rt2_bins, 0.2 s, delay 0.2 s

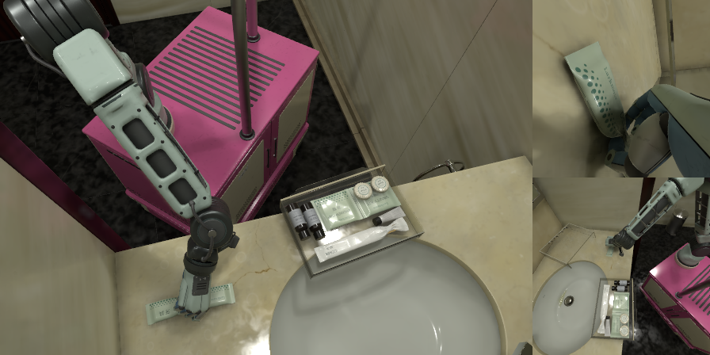R 646 424 2, 38 -39 -84, 71 71 -1, 3, tips 15 26 90, 16 46 91, 6 36 58, -8 34 51, -18 33 47. Camera 677 634 817, -41 -24 -88, -51 86 0

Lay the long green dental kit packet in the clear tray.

0 128 128 130 128 128 128 248 128 128 128 128 128 129 128 128 129 128 128 128 128 128 128
